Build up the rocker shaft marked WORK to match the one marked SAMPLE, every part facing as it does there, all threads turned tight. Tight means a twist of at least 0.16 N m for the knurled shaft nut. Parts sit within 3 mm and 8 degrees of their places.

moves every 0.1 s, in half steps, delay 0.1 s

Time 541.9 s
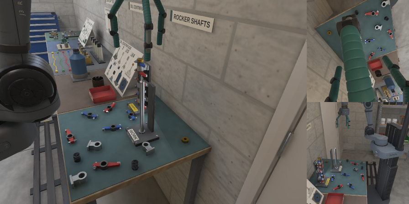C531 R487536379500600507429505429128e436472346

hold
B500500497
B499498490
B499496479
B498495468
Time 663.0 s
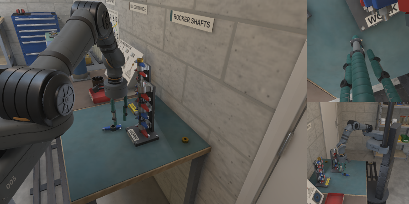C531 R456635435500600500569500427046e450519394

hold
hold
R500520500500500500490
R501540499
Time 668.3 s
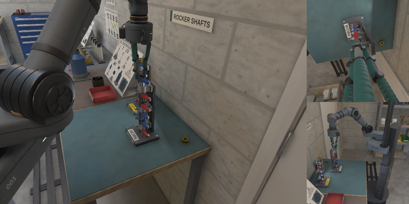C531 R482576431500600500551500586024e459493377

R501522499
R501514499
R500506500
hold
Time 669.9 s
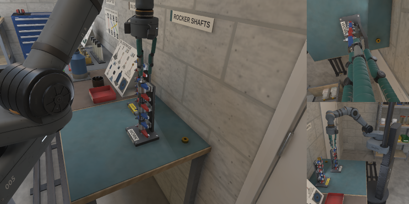C531 R490569430500600500551500586030e463494378

R602572476516490485500
R589588476520486481500
R575598476519484482500
R565606478515482486500e539538460
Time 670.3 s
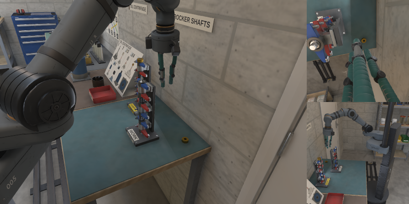C531 R511582426509599510543487589030e472497371

R560612479505480491500e544556484
R557616476496480499500
R551616476486480506500
R547618478481482512500
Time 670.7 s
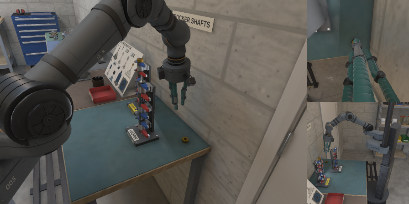C531 R525606421512598515529482594030e482508368

R542608481481486512500
R536594481485490511500
R526570486489494506500
R519548491
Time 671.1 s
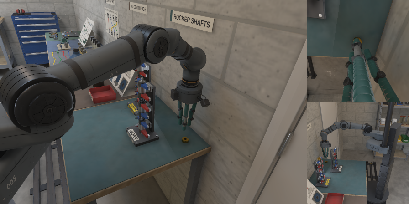C531 R534629416501600502520497598030e493533377

R510524498
R504508498
hold
R500500500500500500500
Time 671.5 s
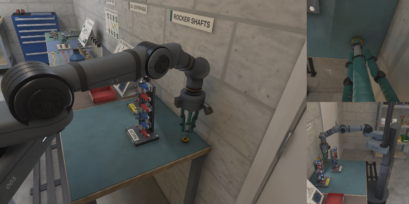C531 R536635415500600500519500598030e494542378

hold
hold
R500508500500500500514
R499518501
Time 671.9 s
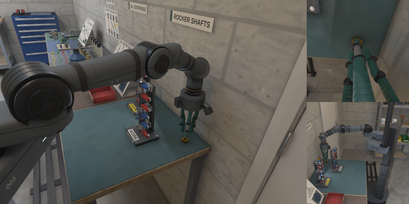C531 R536635415500600500519500598030e494542378

R499528501
R501532501
R503534500
R501534501
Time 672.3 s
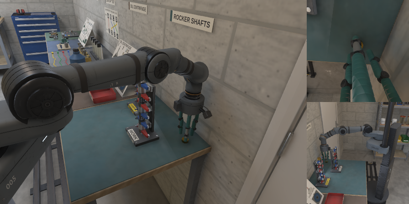C531 R536640415500600500519500598044e494546379

R500526500
R500516500
R500508500
hold
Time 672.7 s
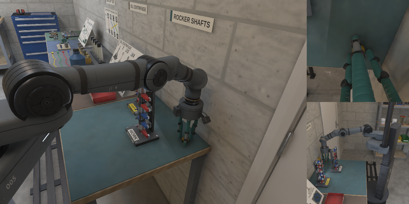C531 R536646415500600500519500598044e493552379

hold
hold
R500500500500500500481
hold
hold
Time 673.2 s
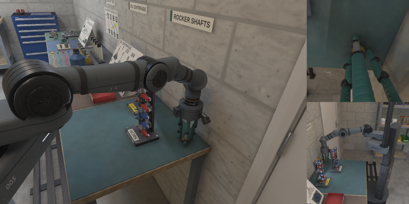C531 R536647415500600500519500598042e493553379

hold
hold
hold
R501486501500500500492
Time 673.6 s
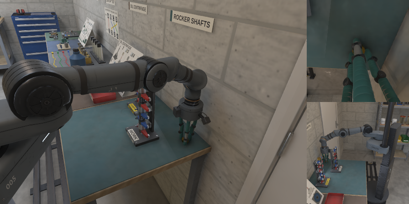C531 R536647415500600500519500598031e493553379

R501464501
R497440500503498497500
R489418501508498494500
R479398502514498491500
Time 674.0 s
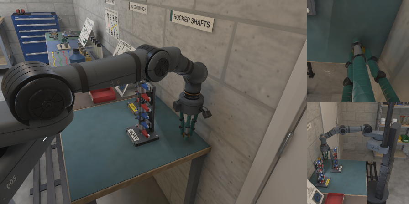C531 R536637415502600502518498598031e494544378

R469386507515496489500
R461382513514494488500
R457380521512494489500
R453382522510494492500e447414466
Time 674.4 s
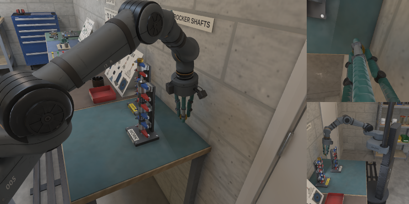C531 R529612418512598514514485598031e487516369

R447386520504494496500e449432476
R440388519499494499500
R430394518493492505500
R417404517488492511500
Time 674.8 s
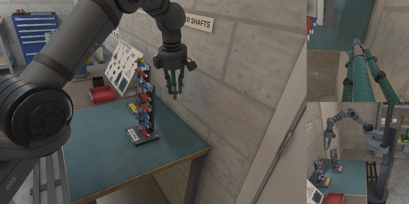C531 R518587422515597517509481598031e476499363

R407412513482494514500
R401424508479496514500
R401434505482496514500
R414448503484496512500
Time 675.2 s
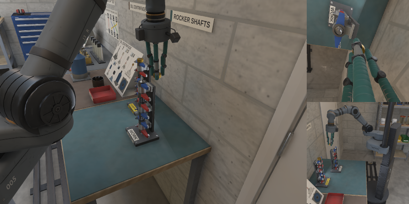C531 R498569424506600507506493600031e466491367

R435466500489496509500
R459482501492498506500
hold
R497500500
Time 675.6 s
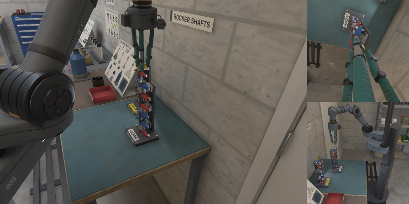C531 R486562424501600500504500600031e460489371

hold
hold
R499518501
R499536501
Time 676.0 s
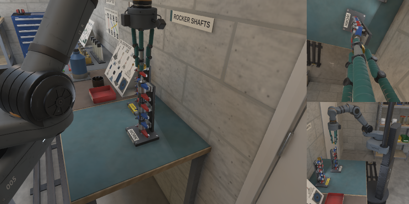C531 R486562424500600500504500600031e460489371

R501540501501500501500
R501532501
R500522500
R499514499
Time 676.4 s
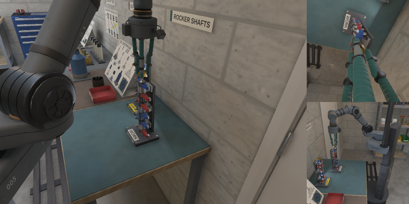C531 R486571425499600500504500600031e461490371

R500510500
R500508500
R500508500
R500508500
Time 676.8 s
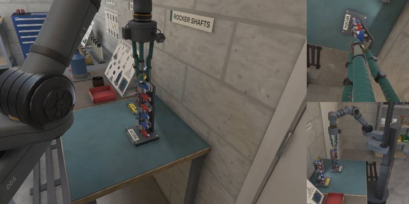C531 R486573425500600500504500600031e461491371

R500508500
R500506500
hold
hold
R500500500500550500504
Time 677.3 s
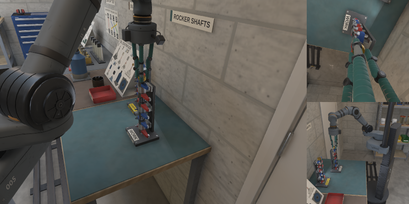C531 R486574424500600500504500600031e462491371

R500502500500600500500
R500502500500616500500
R500502500499618501500
R500502500499618501500
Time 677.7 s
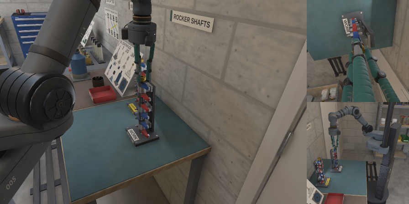C531 R486574424500600501558499581031e461491371

R500500500499618501500
R500500500500618500500
R500500500500618500500
R500500500501618501500e504504498
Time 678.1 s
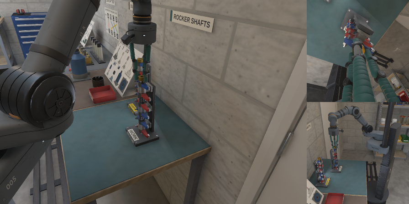C531 R486574424500600500600500506031e461490372

R500500500501618501500
R500500500501618501500
R500500500499618501500
R500500500499618501500
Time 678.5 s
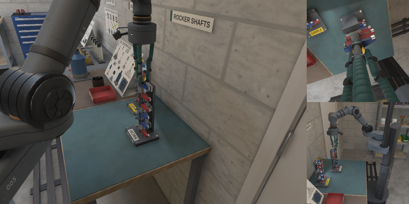C531 R486574424500600500567500426031e461490372

R500500500500616500500
R500500500500616500500
R500500500500618500500
R500500500500618500500
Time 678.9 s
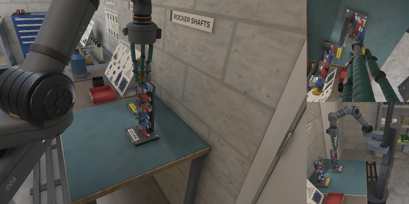C531 R486574424500600500486500401031e461490372

R500500500500618500500
R500500500500618500500
R500500500499618501500
R500500500499618501500
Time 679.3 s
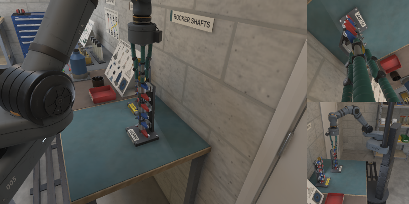C531 R485575424500600500414500448031e460489372

R500500500500620500500
R500500500500618500500e501500499
R500500500499608501500
R500500500499570501500
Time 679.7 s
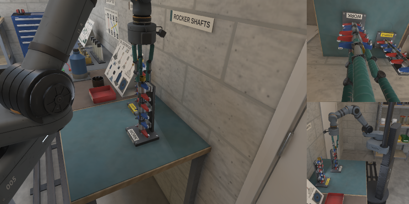C531 R485575424500600500406500534031e460489373

hold
R500500500500504500500
hold
hold
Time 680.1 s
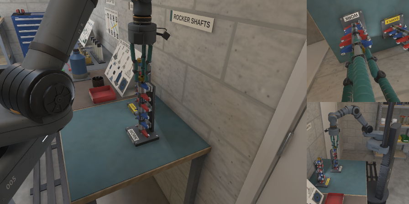C531 R486575424500600500421500561031e460489373

R500500500500500500510
R500500500500500500506
hold
hold
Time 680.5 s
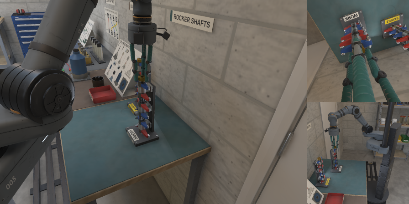C531 R486575424500600500421500561036e460489373

R500500500500492500500
R500500500500454500500
R500500500500412500500
R500500500501394499500
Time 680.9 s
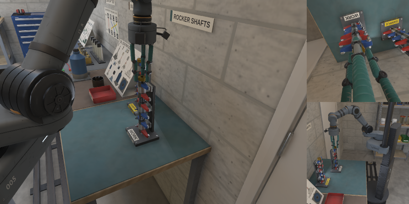C531 R486575424500600500413500549037e460489373

R500500500501390499500
R500500500500390500500
R500500500500390500500
R501500501500390500500
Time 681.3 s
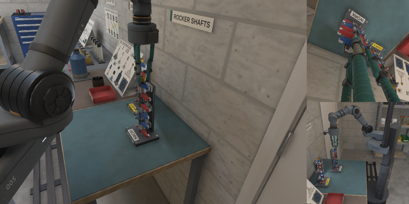C531 R485575424500600500405500470037e460489373

R500500500500390500500
R500500500500390500500
R500500500501388499500
R501500499501390499500
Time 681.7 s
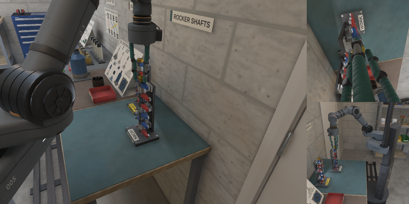C531 R485575425500600500458500409037e460490373

R500500500500390500500
R500500500500390500500
R500500500500388500500
R500500500500388500500
